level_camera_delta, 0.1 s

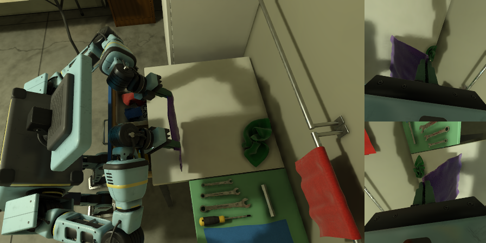R -30 808 309, 71 69 12, -68 72 -12, 3. L -65 807 519, 71 69 12, 69 -72 11, 3. Base. Camera 1212, -1 90 45, 100 1 0

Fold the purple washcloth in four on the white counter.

R503508501500500502501 L503508501500500501502 B500500500
